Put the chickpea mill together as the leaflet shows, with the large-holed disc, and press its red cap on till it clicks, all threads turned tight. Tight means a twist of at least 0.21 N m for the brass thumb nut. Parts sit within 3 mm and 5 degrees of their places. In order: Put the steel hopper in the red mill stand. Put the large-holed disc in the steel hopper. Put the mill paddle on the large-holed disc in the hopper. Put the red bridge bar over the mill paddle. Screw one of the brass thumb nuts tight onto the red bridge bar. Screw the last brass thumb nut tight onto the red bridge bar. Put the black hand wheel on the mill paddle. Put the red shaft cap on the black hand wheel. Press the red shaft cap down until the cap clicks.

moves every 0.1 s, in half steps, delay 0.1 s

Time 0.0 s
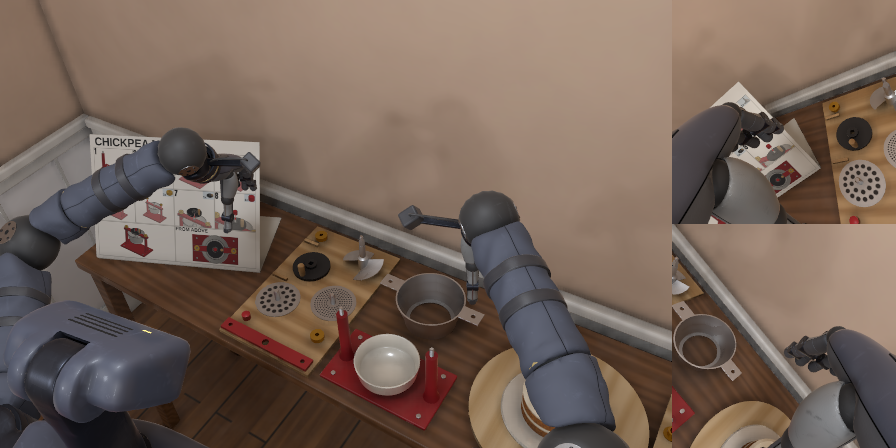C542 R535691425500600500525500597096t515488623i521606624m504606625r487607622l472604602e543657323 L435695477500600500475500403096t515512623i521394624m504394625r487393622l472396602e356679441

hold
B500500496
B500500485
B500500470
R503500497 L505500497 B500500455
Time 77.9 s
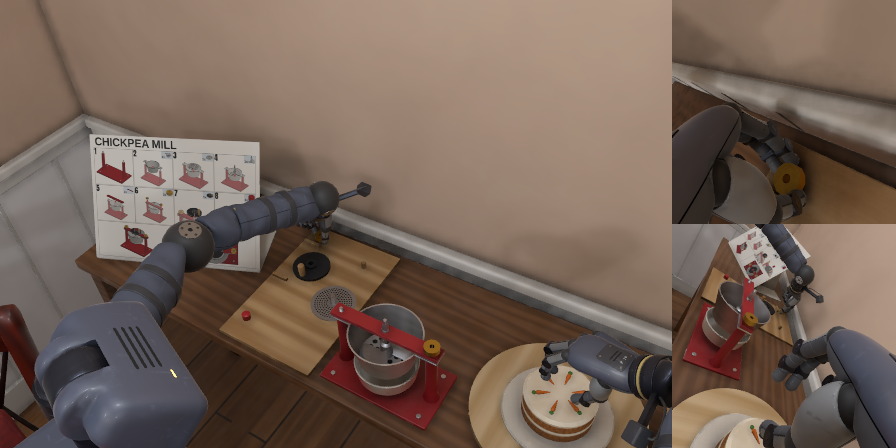C542 R564720390478594526438466570036t515521624i524573626m506572625r490540566l479539560e550697299 L464769535500600500536500407021t515472624i524438625m505436625r490460560l479461554e412704461

L503442472500494500500r500499497l500500498
L507428446500490500500e475450508
L512424420500486500500l500499498e476440504
L515430401500482500500e481448501
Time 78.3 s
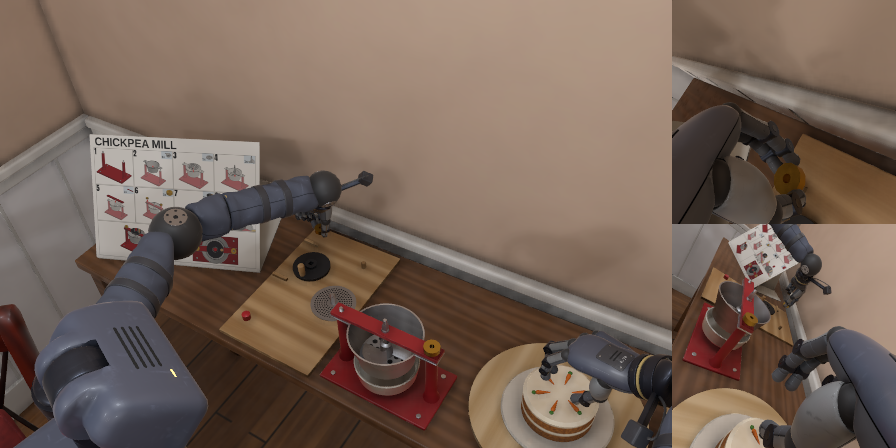C542 R564720390478594526438466570036t515521624i524573626m506572625r490540566l479539560e550698299 L466755524500600500542500409020t515472624i524438626m505436625r490459557l479460552e406694462

L515436390500480502500r499499499e490458498
L516442388498478501500e503464495
L517448385498476501500r500499499l500499499e513468491
L519450383498476500500e521468489
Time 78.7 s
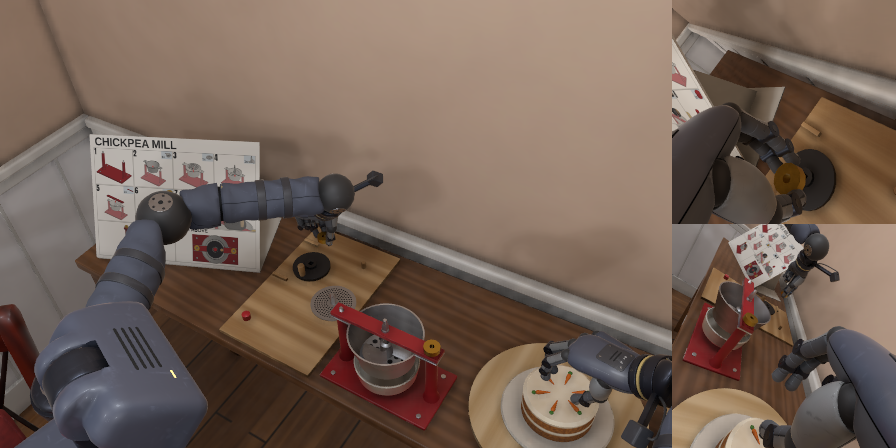C542 R564720390478594526438466570036t515521624i524573626m506572625r490540566l479539560e550697299 L470743501500600500556500417020t515472624i524438626m505436625r490458557l478459551e406686461

L519454381498476500500e530452481
L518458379498478501500r499499499e539428468
L516460378500478502500e546414456
L518460379500478502500e547414446
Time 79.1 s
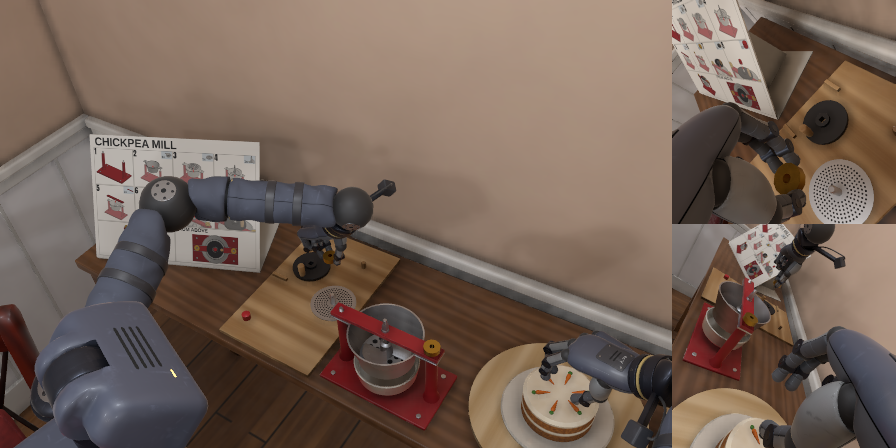C542 R564720390478594526438466570036t515521624i524573626m506572625r490540566l479539560e550697299 L475734475500600501569500428020t515472624i524438626m505436625r490458556l478458551e413672456

L517466383498482501500e545426443
L515472392498484501500e540442448
L511482416498488501500e533458457
L508492442e525468465
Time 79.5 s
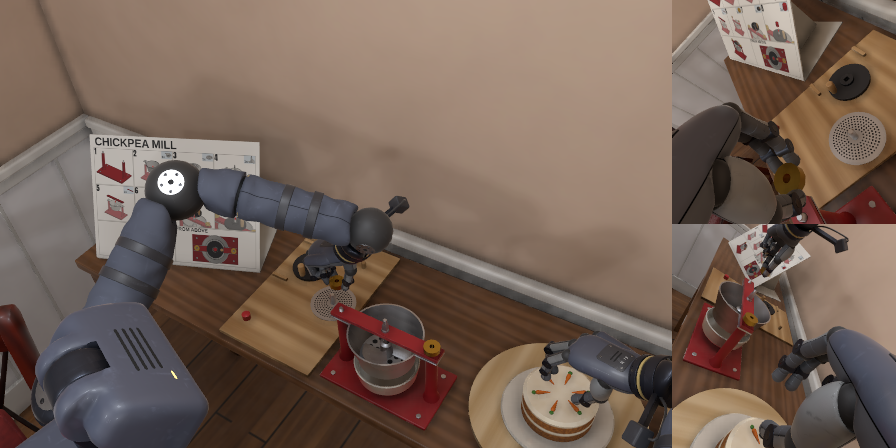C542 R564720390478594526438466570036t515521624i524573626m506572625r490540566l479539560e550697299 L478727453500600501577501436020t515472624i524438626m505436625r489457556l478458551e422659445

L505498470498498500500e514482479
hold
hold
hold
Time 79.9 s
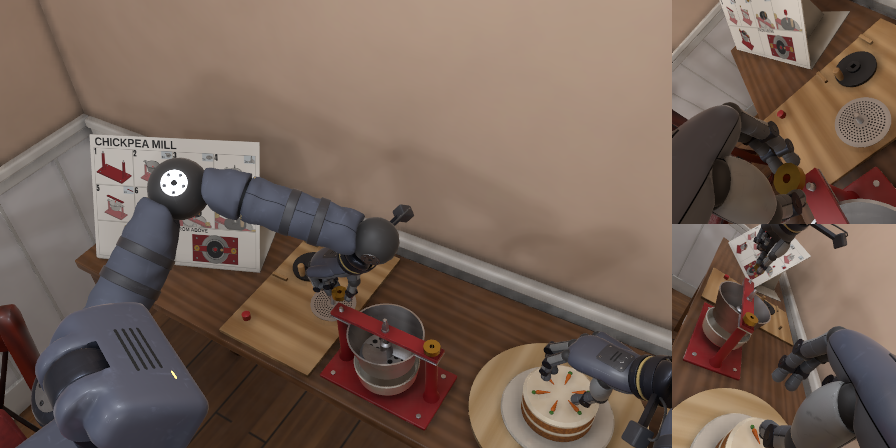C542 R564720390478594526438466570036t515521624i524573626m506572625r490540566l479539560e550698299 L479727450500600500578500437020t515472624i524438626m505436625r489457556l478458551e423656442

hold
L498502500
L498506500500500498500
L498508500
L498510500
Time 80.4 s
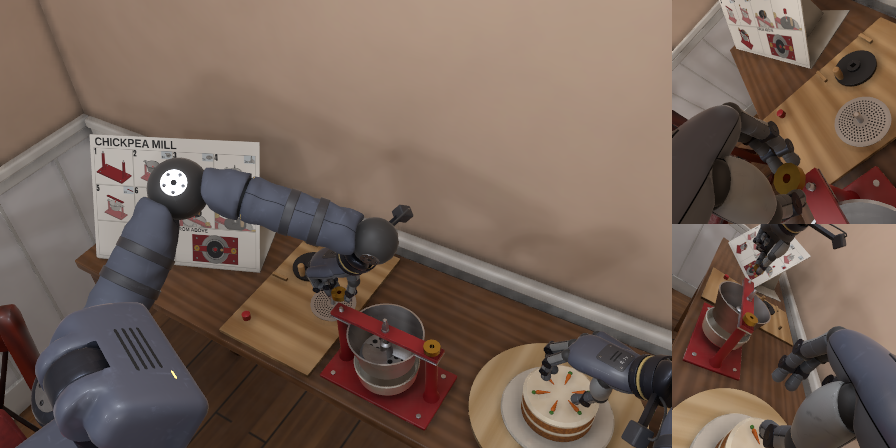C542 R564720390478594526438466570036t515521624i524573626m506572625r490540566l479539560e550697299 L479728450501600500578500437020t515472624i524438626m505436625r489457556l478458551e423657443

L500510500
L500510500
L500510500
L500510500
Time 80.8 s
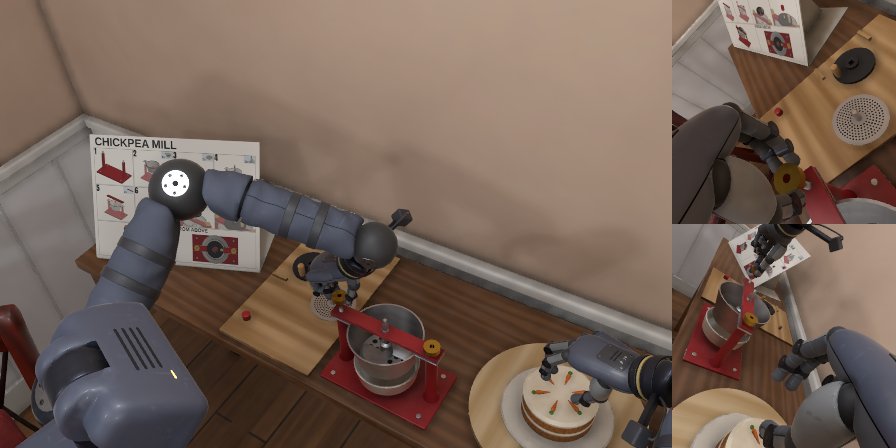C542 R564720390478594526438466570036t515521624i524573626m506572625r490540566l479539560e550697299 L479731450501600500578500437020t515472624i524438626m505436625r489457556l478458551e424658443

L500510500
L500510500
L500512500
L500512500t501480494i497511496m501510497r500499500
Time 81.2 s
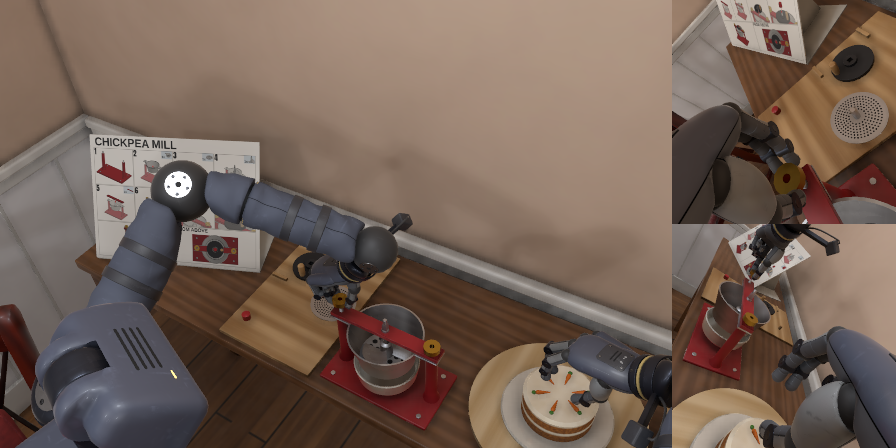C542 R564720390478594526438466570036t515521624i524573626m506572625r490540566l479539560e550697299 L479733450501600500578500437020t515472624i524438626m505436625r489457556l478458551e424659444

L498510500
L498508500
L500510500
L500508500
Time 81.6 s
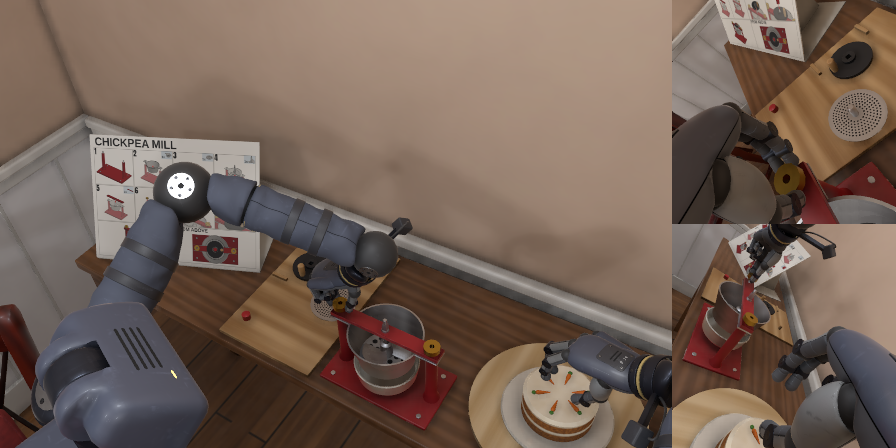C542 R564720390478594526438466570036t515521624i524573626m506572625r490540566l479539560e550697299 L479735450501600500578500437021t514473624i523438625m507436626r490457556l478458551e425660444

hold
L500500500
hold
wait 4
L500502498500528500500t503479494m499510496
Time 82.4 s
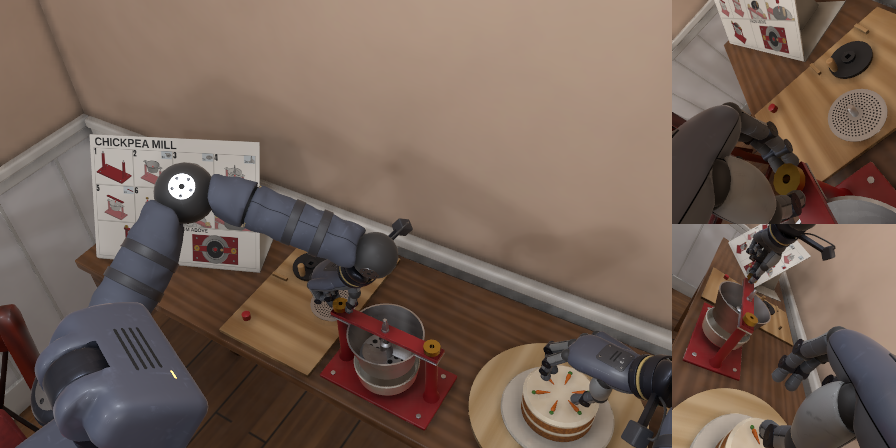C542 R564720390478594526438466570036t515521624i524573626m506572625r490540566l479539560e550697299 L479735450500600500578500437021t514473624i523438625m507436625r490457556l478458551e425660444

L500502500500558500500
L500502500500584500500
L502504500498602500500e435484523
L502504500498612500500
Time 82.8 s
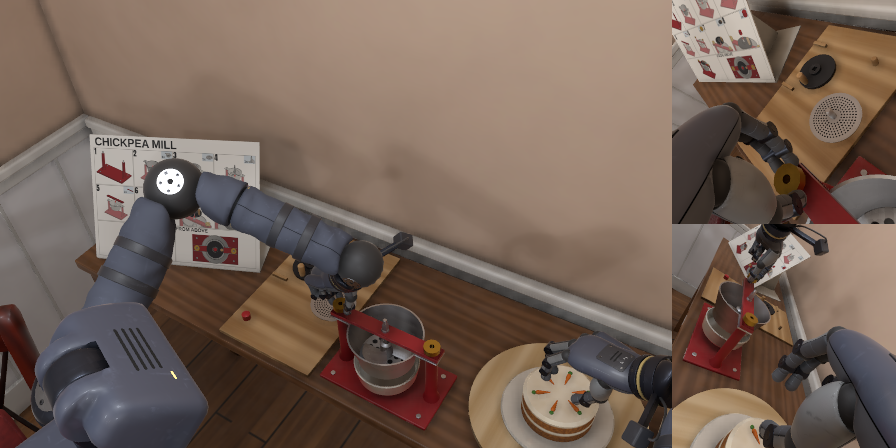C542 R564720390478594526438466570036t515521624i524573626m506572625r490540566l479539560e550698299 L479736450500600500540500408021t515473624i523438625m506437625r490457556l478458551e415658447

L500502500500614500500
L500502500500612500500e400514537
L500504500500612500500
L500504500500608498500e399536532
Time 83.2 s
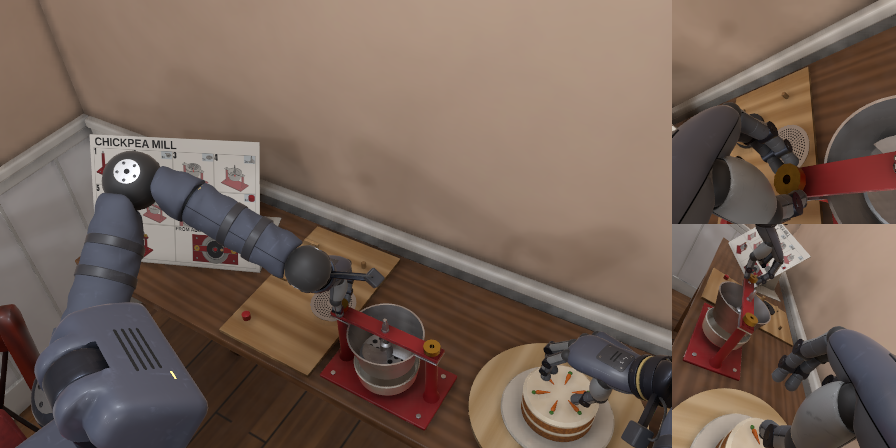C542 R564720390477594526438466570036t515521624i524573626m506572625r490540566l479539560e550698299 L479736449499600499459499409021t516473624i523438625m506437625r490457556l478458551e395660454

L500504500499604498500
L500502500498594500500
L500502502500584500500e451532513
L500504502500576498500t500479494i499510497m500508497
